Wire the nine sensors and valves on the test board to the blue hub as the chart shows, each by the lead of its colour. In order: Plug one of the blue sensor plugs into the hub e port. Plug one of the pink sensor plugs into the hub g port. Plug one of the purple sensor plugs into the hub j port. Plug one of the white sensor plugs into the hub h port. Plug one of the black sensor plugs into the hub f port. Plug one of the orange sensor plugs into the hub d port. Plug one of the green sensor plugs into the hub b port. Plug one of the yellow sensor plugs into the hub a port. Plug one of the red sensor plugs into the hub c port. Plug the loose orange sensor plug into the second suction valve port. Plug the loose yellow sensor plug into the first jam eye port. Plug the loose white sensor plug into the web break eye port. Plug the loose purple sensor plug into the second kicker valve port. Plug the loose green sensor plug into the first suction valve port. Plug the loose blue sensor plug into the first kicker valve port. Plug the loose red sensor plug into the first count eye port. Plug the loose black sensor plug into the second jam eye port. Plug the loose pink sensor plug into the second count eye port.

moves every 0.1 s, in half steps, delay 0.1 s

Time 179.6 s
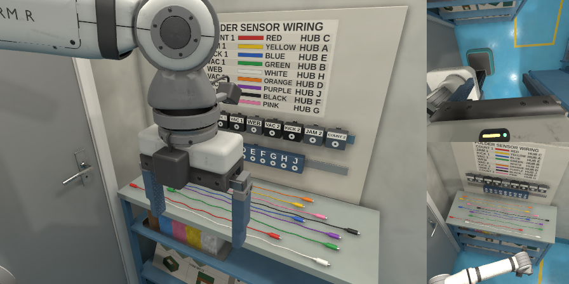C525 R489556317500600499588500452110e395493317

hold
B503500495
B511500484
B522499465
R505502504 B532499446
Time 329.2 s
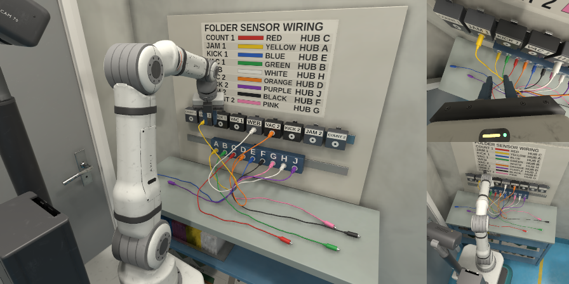C525 R489589496503593536600500493024e456516389

R388514529498466501500
R393524528500466503500
R396534525501466502500
R402550523500466500500
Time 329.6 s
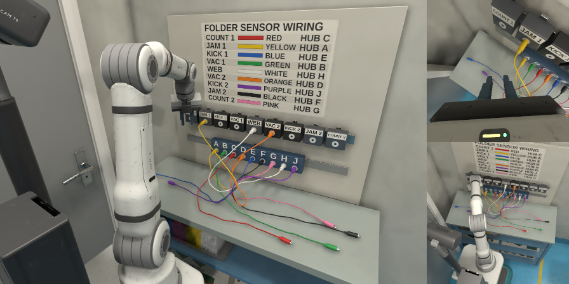C525 R465592502494594534598500518024e453517391

R409564519500466500500
R422576516500466500500
R435588510501466502500
R452598502501466502500
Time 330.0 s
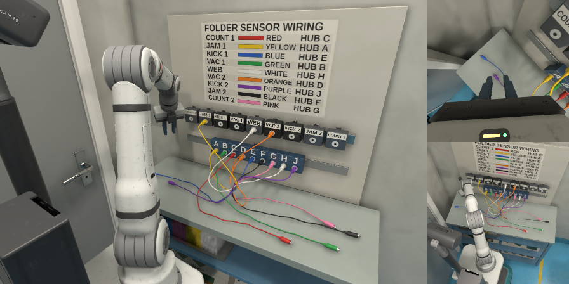C525 R446605505486594532591499541024e451518399

R471604496500466500500
R488606489500468500500
R504608483500468500500
R517604480500468500500
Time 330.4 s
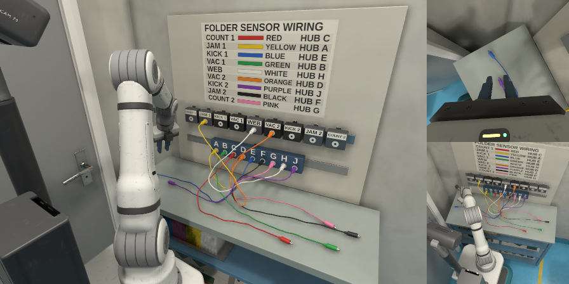C525 R439626505479594527579500562024e451522409

R524594479500470500500
R527578480500474500500
R523562481500478500500
R517544486500484500500
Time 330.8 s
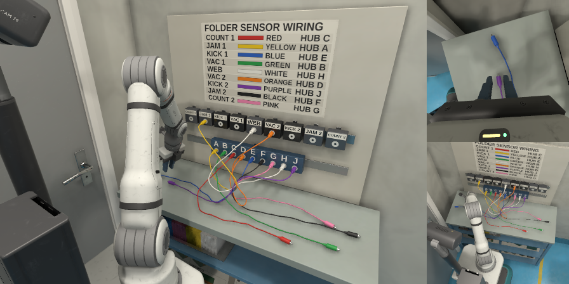C525 R444646501473594522564500577024e454527419

R512526493
R507512496500496500500
hold
hold
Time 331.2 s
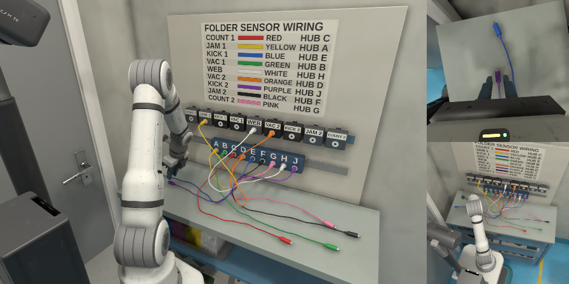C525 R446652498472594520558500582024e456529423

hold
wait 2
R500508500
R500516500
R500530500
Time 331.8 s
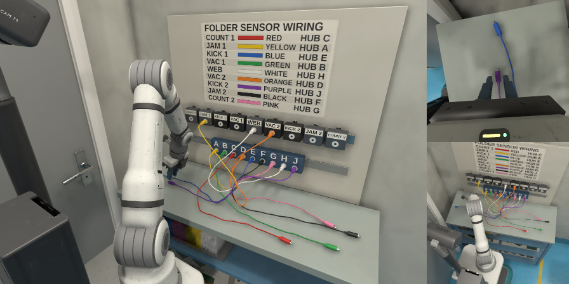C525 R446653498472594520557500582024e456529423

R500538500
R500534500
R500522500
R499510498
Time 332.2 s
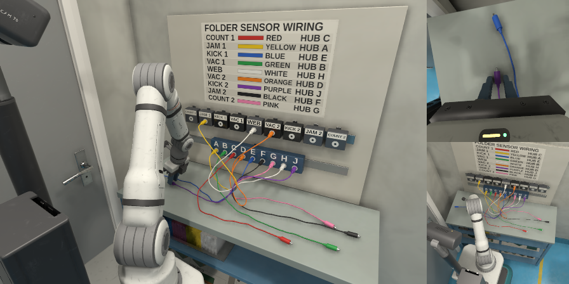C525 R446659498471594519557501582024e457532428

hold
hold
R500500500502500499476
hold
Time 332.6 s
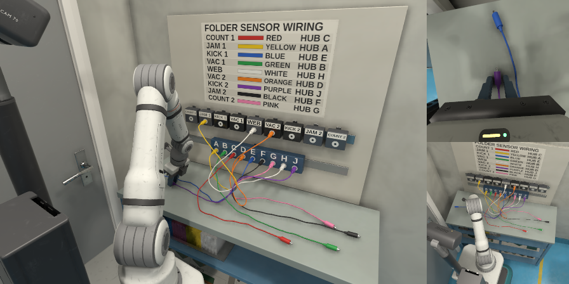C525 R446661498472594520557500582024e457533429

hold
hold
hold
hold
R497486503500502500500
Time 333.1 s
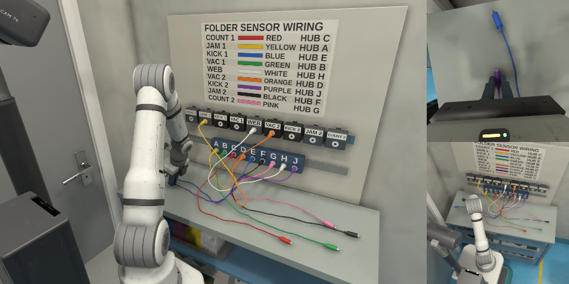C525 R446661498472594520557499582014e457533429

R491470505500504500500
R481444511500510500500
R470424517500514500500
R463408518498520501500
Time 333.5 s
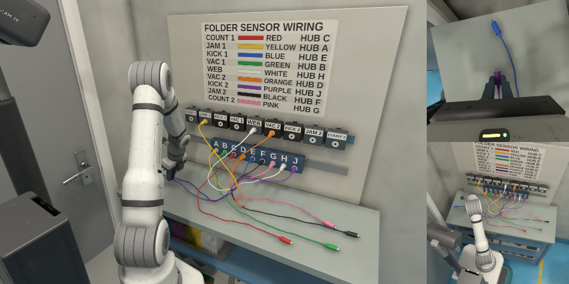C525 R444653500473594522562499579014e455530425

R465400514498522501500
R477392504500524500500
R488388495500524500500
R498388486500524500500
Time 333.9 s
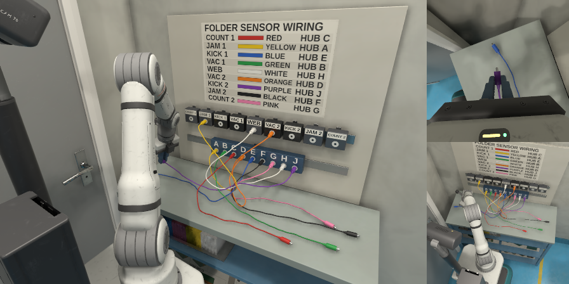C525 R438632502477594526573499568014e451523413

R509390482498524501500
R522394473498524501500
R535400468500524500500
R552414459500526500500
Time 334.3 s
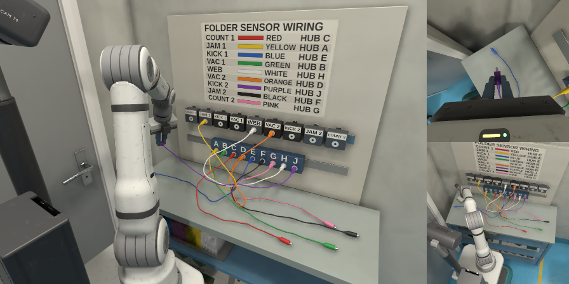C525 R440609498481594529584500554014e450518397

R565428453500526500500
R578442447499524498500
R586454443499524498500
R593466443500524500500
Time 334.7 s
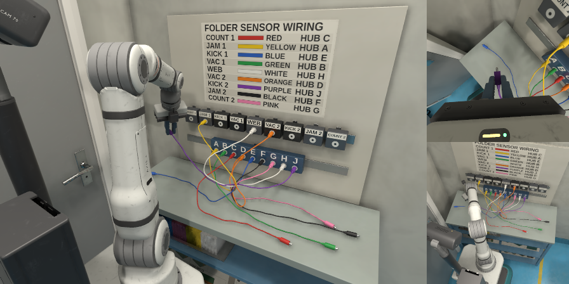C525 R455595488487594532592500538014e451515382

R597476442500524500500
R599484440499524498500
R600490442499524498500
R600494442499524498500
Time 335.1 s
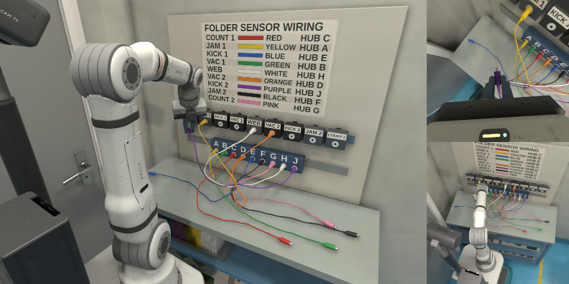C525 R475590476492594534598500522014e449515371

R601498443499526498500
R601500443499526498500
R603502445499524498500
R605502448499524498500
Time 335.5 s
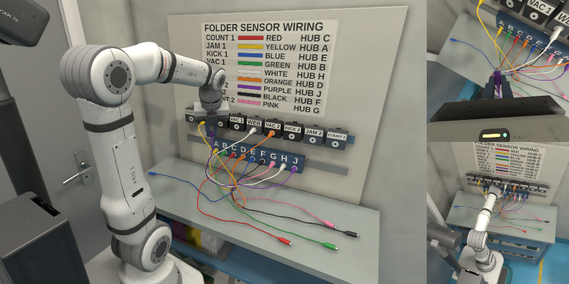C525 R495589464499594535600500504014e447515367

R608502451500524500500
R609502455500524500500
R610500460499524498500
R612500468499526498500
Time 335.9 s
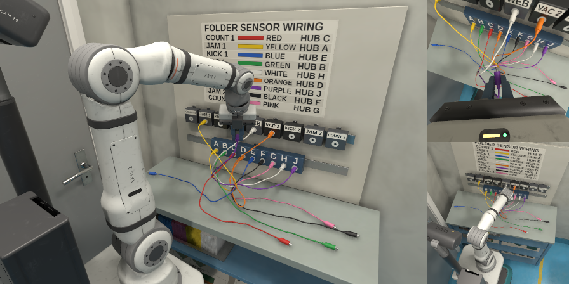C525 R517589454504594535599501487014e448515370

R614500477499526498500
R614500498499524498500
R609502521499524498500
R598508545500524500500
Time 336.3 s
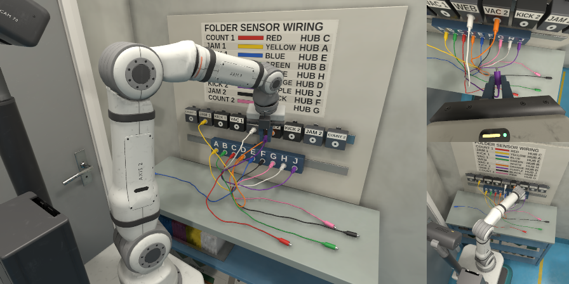C525 R540589451510594533595500469014e458515377

R586514561502524499500
R570524564502522499500
R553532557502518499500
R536536543500512500500
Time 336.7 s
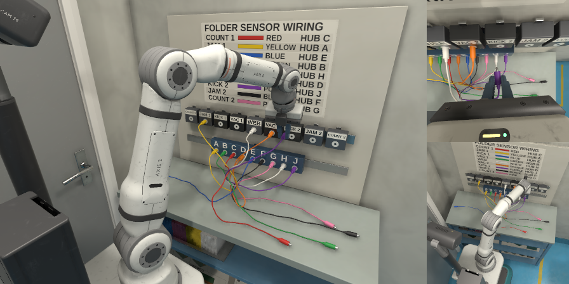C525 R557592463515594530589500454014e473519389

R523532530500508500500
R514524520
R507516512
hold
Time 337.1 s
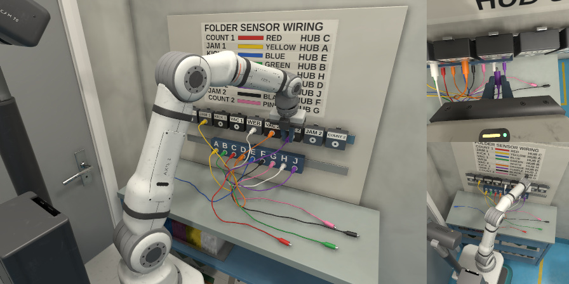C525 R561599469517594530586500450014e480522395

hold
hold
hold
hold
hold
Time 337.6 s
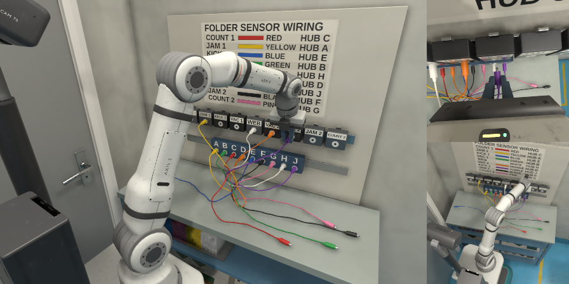C525 R561599470517594530587500450014e480522395

R501500502
R506502508
R512502514499502498500
R511502517
